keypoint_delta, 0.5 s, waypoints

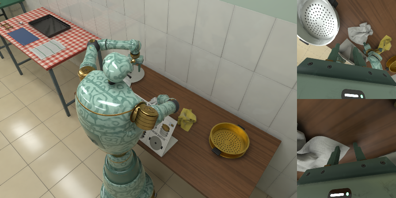R 93 1449 1190, -1 100 2, 54 3 -84, 41. L -106 1087 1352, -1 100 -1, 98 1 -21, 41. Base. Camera 1462, -1 72 69, 100 1 0

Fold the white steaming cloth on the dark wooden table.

R496503506507501488491501512 L501500500495501502503501500 B500500500
